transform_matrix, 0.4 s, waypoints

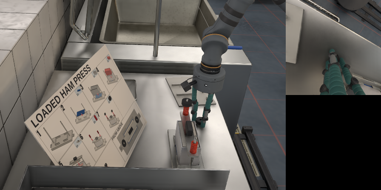R 540 -27 17, 0 0 -100, -94 34 0, 31. Base. Camera 801 899 706, -5 -84 -54, -100 3 5
matrix: -0.341 -0.940 0.003 0.540 -0.940 0.341 0.004 -0.027 -0.005 -0.002 -1.000 0.017; gripper: 0.031
base: 0.000 0.000 0.000

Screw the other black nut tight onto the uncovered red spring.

matrix: 0.130 -0.991 0.002 0.544 -0.991 -0.130 0.014 0.054 -0.013 -0.004 -1.000 0.103; gripper: 0.027
